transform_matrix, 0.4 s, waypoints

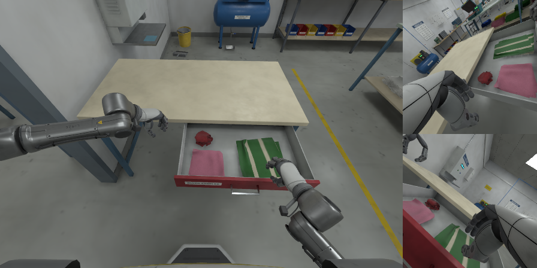R 444 -288 857, 45 7 -89, 88 14 45, 28, tips 15 29 134, 25 73 135, 6 74 135, -11 72 132. L 618 191 914, 0 0 -100, -73 68 -1, 35, tips 14 -25 134, 25 -76 135, 7 -77 135, -11 -77 131. Base. Head 0 50. Camera 131 -1 1485, 64 0 -77, 0 -100 0
right matrix: -0.153 0.880 0.449 0.444 0.988 0.136 0.070 -0.288 0.001 0.455 -0.891 0.857; gripper: 0.028; thumb: 0.015 0.029 0.134; index: 0.025 0.073 0.135; middle: 0.006 0.074 0.135; ring: -0.011 0.072 0.132
left matrix: -0.681 -0.733 0.003 0.618 -0.733 0.681 -0.004 0.191 0.001 -0.005 -1.000 0.914; gripper: 0.035; thumb: 0.014 -0.025 0.134; index: 0.025 -0.076 0.135; middle: 0.007 -0.077 0.135; ring: -0.011 -0.077 0.131
base: 0.000 0.000 0.000
head: -0.001 0.877

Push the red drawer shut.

right matrix: 0.029 0.810 0.585 0.399 1.000 -0.025 -0.015 -0.297 0.003 0.585 -0.811 0.816; gripper: 0.024; thumb: 0.015 0.032 0.134; index: 0.025 0.070 0.135; middle: 0.006 0.072 0.136
left matrix: -0.680 -0.733 0.004 0.618 -0.733 0.680 -0.004 0.192 0.000 -0.006 -1.000 0.914; gripper: 0.036
